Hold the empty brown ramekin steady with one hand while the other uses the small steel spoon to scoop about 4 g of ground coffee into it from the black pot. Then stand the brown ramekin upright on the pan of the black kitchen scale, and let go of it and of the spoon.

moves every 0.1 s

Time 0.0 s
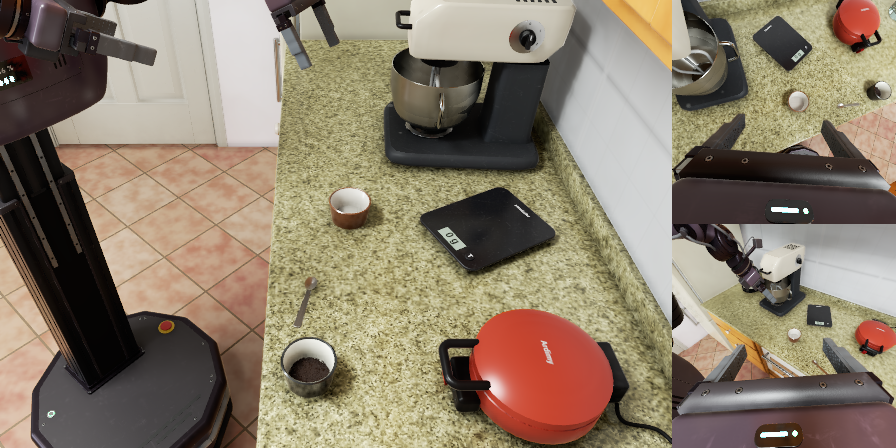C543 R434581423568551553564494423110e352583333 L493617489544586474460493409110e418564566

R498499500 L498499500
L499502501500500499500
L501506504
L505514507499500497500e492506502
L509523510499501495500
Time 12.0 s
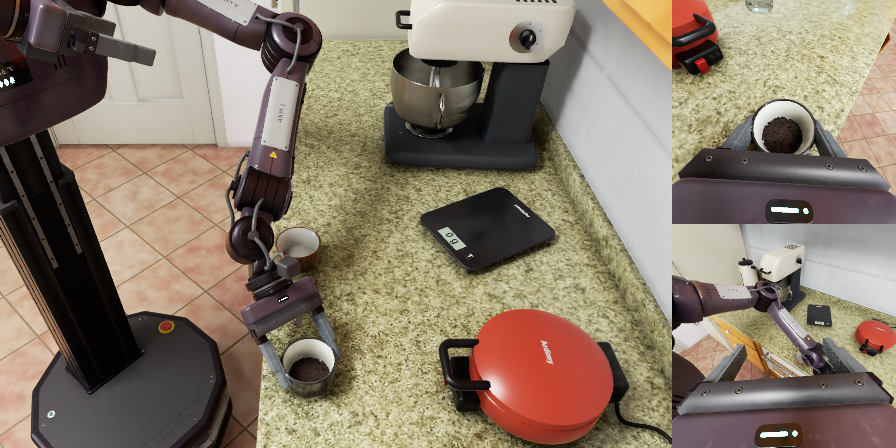C543 R434581422568551553564494423110e352583333 L493684367545562436418500442078e479609483

hold
hold
L500498502500500500490
L500495503
L501492507
L504489513500499500500
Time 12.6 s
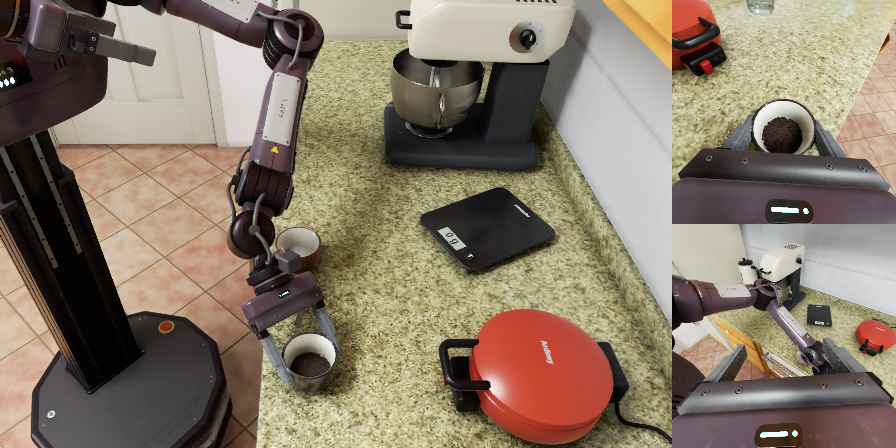C543 R434581422568551553564494423110e352583333 L494682369545562436418500442078e480609485

L507488521
L509490529500499500500
L511493535
L513496537500499500500
L513497538499498500500
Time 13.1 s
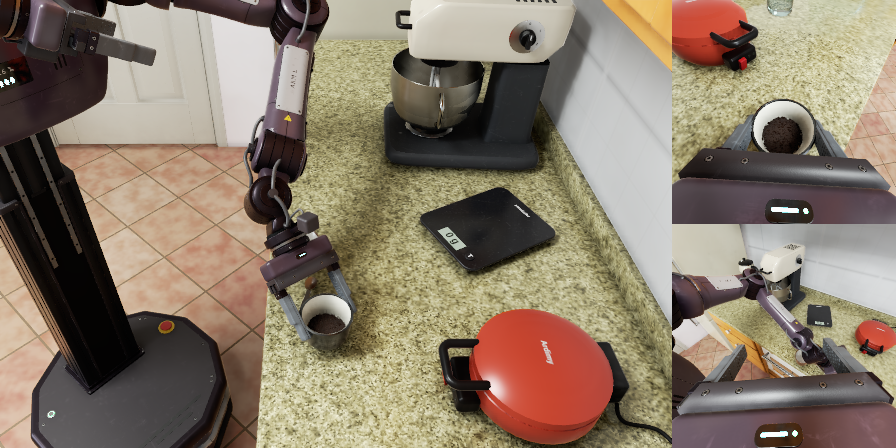C543 R434581423568551553564494423110e352583333 L499678384546562437419500441078e482604500

L513498537
L512499537500499499500
L512499537
L512499537500498500500e495488526
L512499537
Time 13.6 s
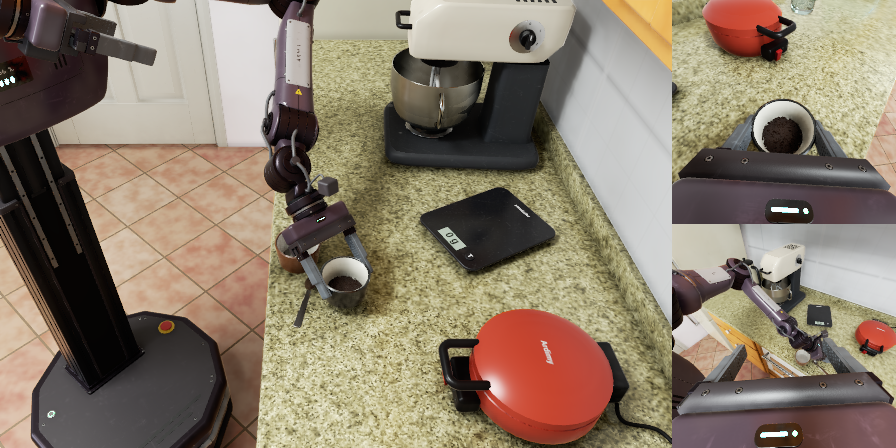C543 R434581423568551553564494423110e352583333 L507678407549562438421500438078e480598518

L512500537500499500500
L512501537500499500500
L513501537500498500500
L512502537
L511504534500499499500
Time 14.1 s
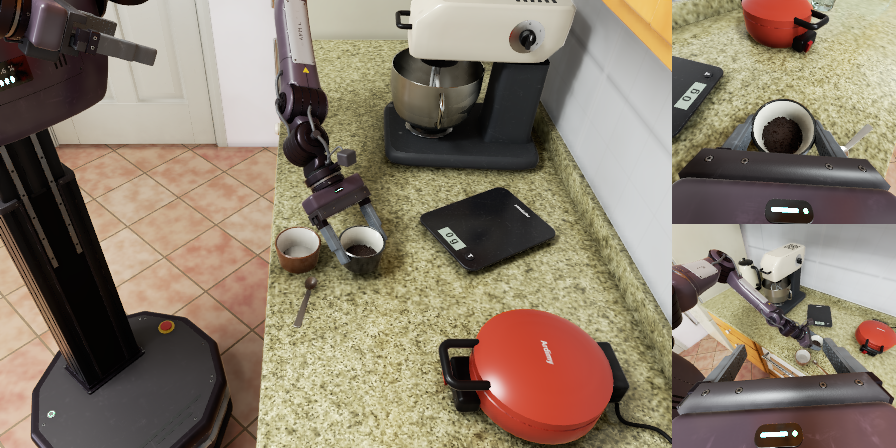C543 R434581423568551553564494423110e352583333 L515679428550562439423500437078e474593532

L510506531500499499500
L508507524
L504508516500499500500
L502506508
L500504503
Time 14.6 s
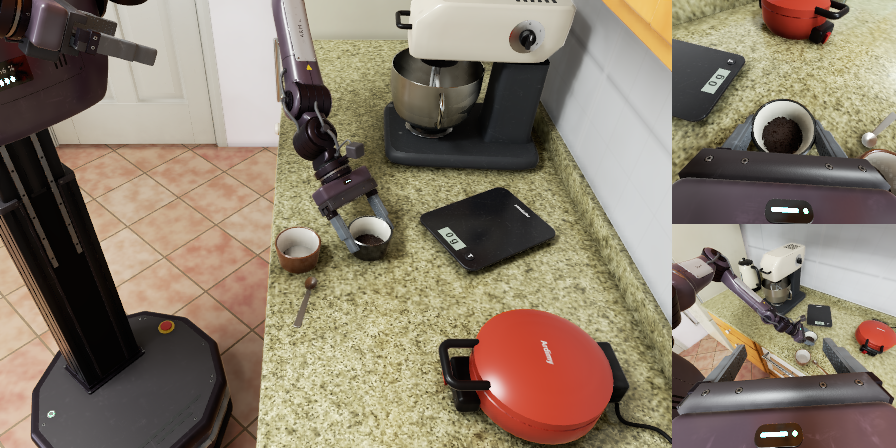C543 R434581423568551553564494423110e352583333 L519683437551561440424500435078e471591537

L498502500500500500526
hold
L498499500
hold
hold
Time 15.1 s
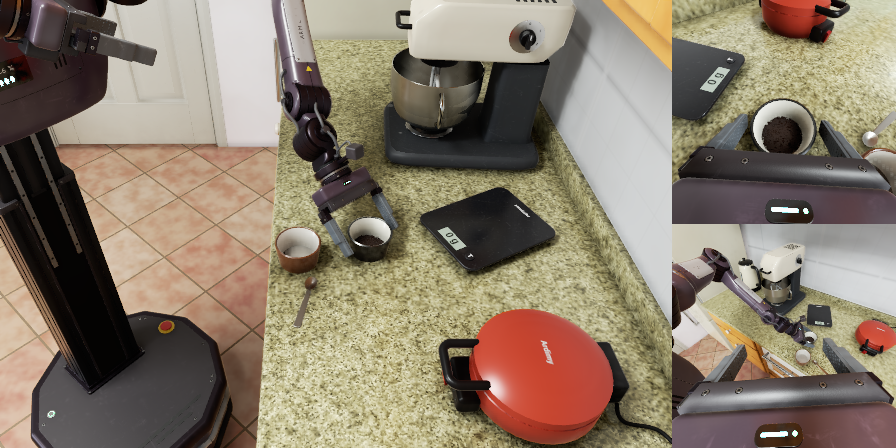C543 R434581423568551553564494423110e352583333 L519684437551561440424500435104e471592537

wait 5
L498498499
hold
hold
hold
L498495500
L497491501
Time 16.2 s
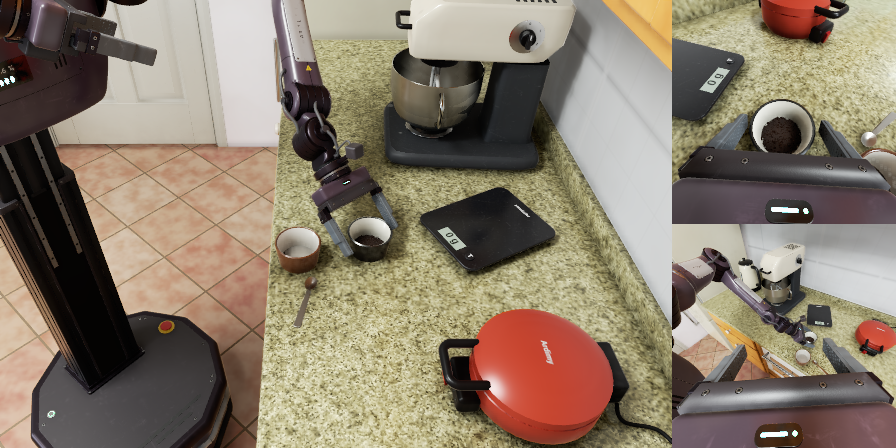C543 R434581423568551553564494423110e352583333 L519683437551562440424500435104e471591538

L497484502
L496478502501498500460
L494476500501495501460
L494478497502491502460
L494485494503487503500
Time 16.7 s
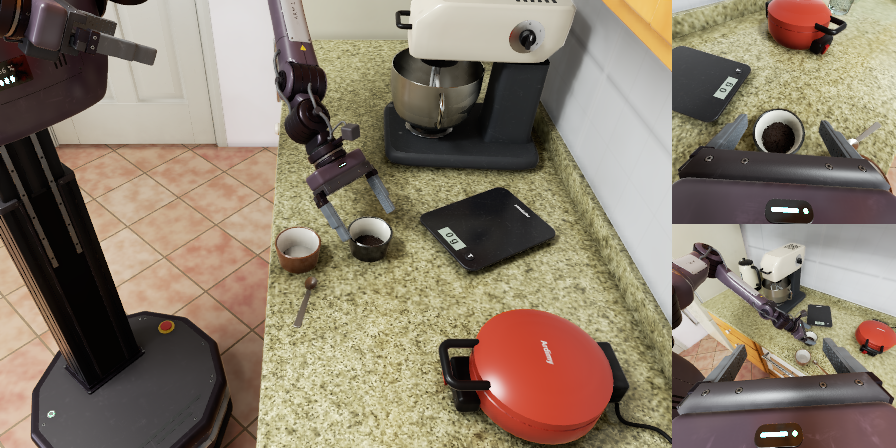C543 R434581423568551553564494423110e352583333 L517673438553563443427500431104e468588541

L494491492503485504460
L493496491503484504460
L493498491503483504460e518506473
L492500491503482504466e521507466
L492500491503482504500
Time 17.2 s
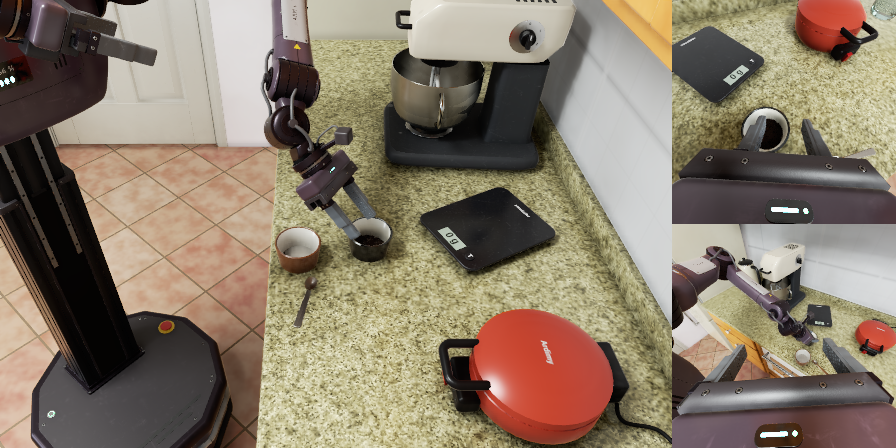C543 R434581423568551553564494423110e352583333 L513670433563570467454500411044e476590529

L492501491502482505500
L492501491502482505500
L491502491502482505500
L491502492501483506500
L490502493500485505500e505507457
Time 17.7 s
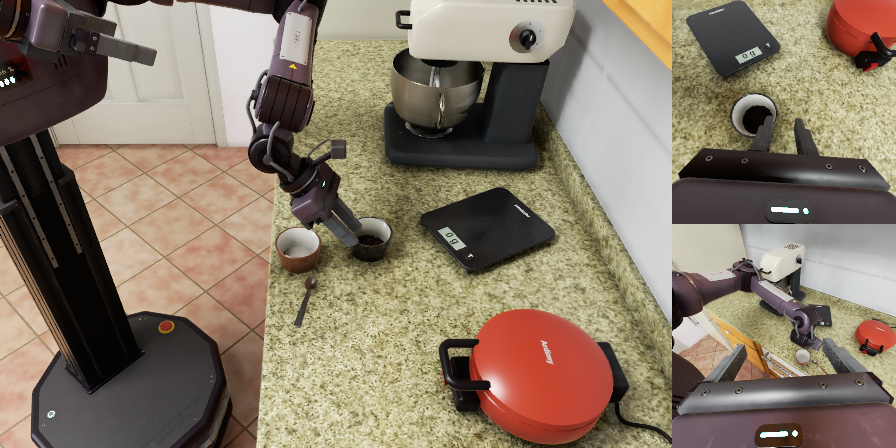C543 R434581423568551553564494423110e352582333 L510671428564576488482499402030e483599506

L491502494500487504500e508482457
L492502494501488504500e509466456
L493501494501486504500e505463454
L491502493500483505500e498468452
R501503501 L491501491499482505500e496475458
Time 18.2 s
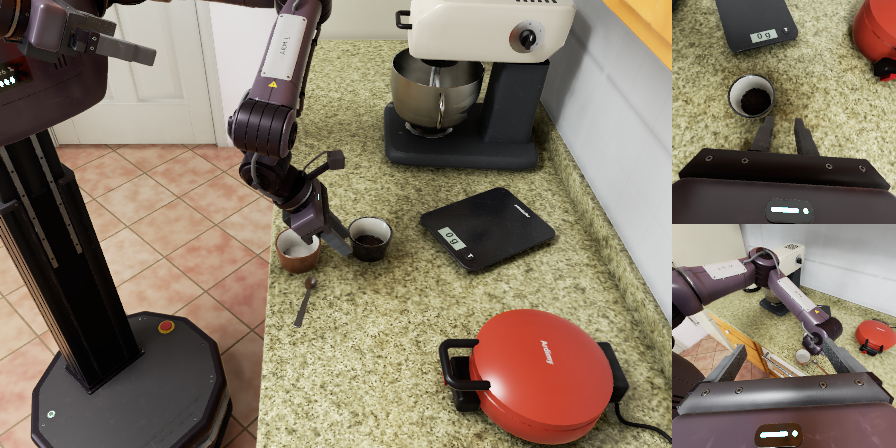C543 R434581423568551553564494423110e352583333 L506672424558581504508499400030e485584482

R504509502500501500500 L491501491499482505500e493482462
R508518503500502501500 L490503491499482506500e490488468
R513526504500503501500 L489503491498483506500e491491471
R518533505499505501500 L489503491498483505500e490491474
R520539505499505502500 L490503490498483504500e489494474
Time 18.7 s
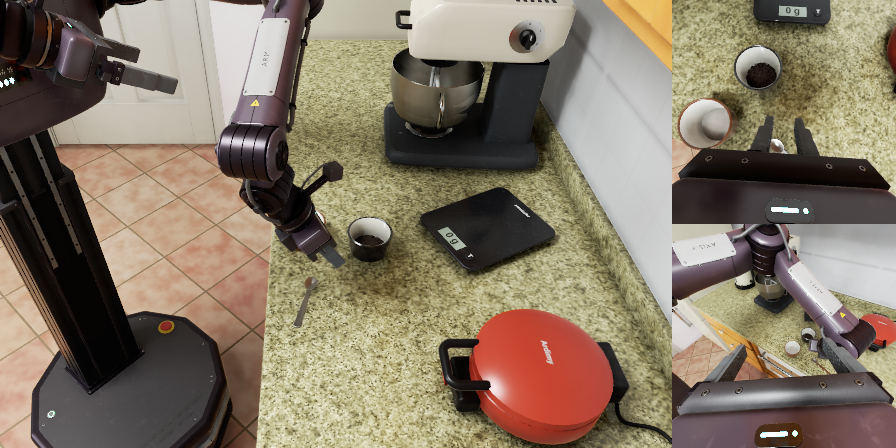C543 R440593424570552549560495420110e357588334 L500674418544587522544500410030e480577465

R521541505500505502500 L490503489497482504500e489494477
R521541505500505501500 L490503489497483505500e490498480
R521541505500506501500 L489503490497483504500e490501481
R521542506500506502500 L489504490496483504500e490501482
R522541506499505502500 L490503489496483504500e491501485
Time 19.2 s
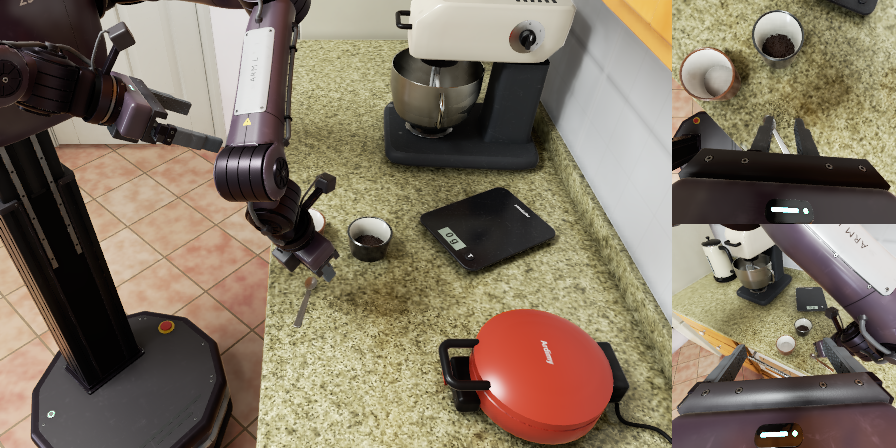C543 R453617426572555542552497415110e363601339 L495676411528591529572500430030e475575454

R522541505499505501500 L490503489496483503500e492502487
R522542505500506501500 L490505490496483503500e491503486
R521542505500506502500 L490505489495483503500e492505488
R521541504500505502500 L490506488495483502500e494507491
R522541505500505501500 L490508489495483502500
